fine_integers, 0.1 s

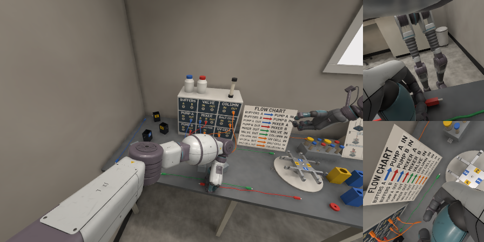R 669 -615 1142, 39 88 -27, 21 -36 -91, 7, tips 24 39 133, 26 78 136, 8 55 93. L 545 -175 800, 3 28 -96, 100 -8 1, 0, tips 25 -49 131, 28 -64 133, 9 -54 87. Base. Camera 153 -6 1535, 81 -6 -58, -7 -100 0
66921,-61498,114190,-18710,638,-5280,684,2415,3898,13346,2614,7791,13553,846,5453,9285,54457,-17474,80030,-21590,-19862,-3215,0,2484,-4921,13136,2834,-6393,13335,864,-5421,8670,0,0,0

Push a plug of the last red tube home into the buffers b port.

66925,-61492,114212,-18712,637,-5282,675,2394,3835,13337,2584,7819,13571,831,5387,9331,54457,-17424,81868,-21585,-19855,-3199,60,2581,-6069,12587,3027,-5291,12785,864,-5420,8274,9,-2,1
